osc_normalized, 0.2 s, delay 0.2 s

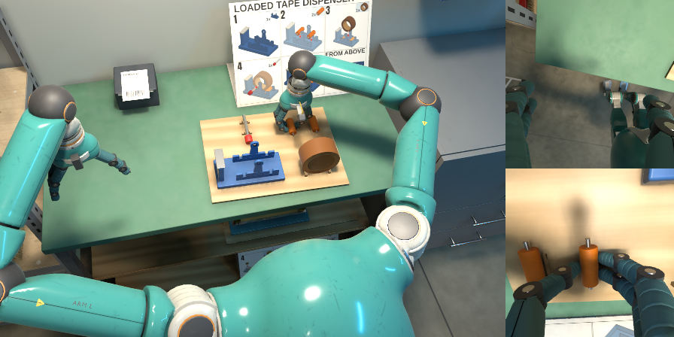R 559 -220 29, 0 0 -100, 21 98 0, 19, tips 0 -19 146, 12 17 147, -12 17 147. L 437 335 229, 0 0 -100, 0 -100 0, 126, tips 0 75 145, 12 -74 147, -12 -74 147. Base. Camera -131 238 1038, 49 -24 -84, -38 -92 4

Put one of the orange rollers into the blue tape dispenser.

[0.000, 0.000, 0.102, 0.000, 0.000, 0.000, 0.97, 0.000, 0.009, -0.007, 0.000, -0.010, -0.005, 0.000, -0.010, -0.005, 0.000, 0.000, 0.000, 0.000, 0.000, 0.000, -1.00, 0.000, 0.000, 0.000, 0.000, 0.000, 0.000, 0.000, 0.000, 0.000, 0.000, 0.000, 0.000]
